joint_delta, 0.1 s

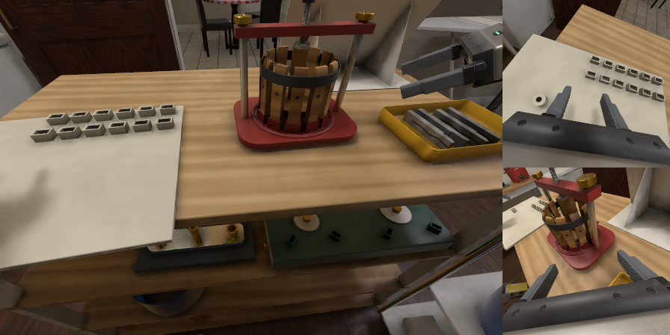R joints 101 63 -89 82 -41 64 -55, 538 -243 132, 32 78 -53, 93 -38 0, 110. L joints 116 108 -82 133 -105 88 -137, 344 460 126, 65 26 -71, 37 -93 1, 55. Torso joints 296. Base. Head 5 44. Camera 121 8 283, 71 7 -70, 10 -100 0

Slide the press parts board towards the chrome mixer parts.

R500500500500500500500499 L492578484482467474455500 B500500500 E501500
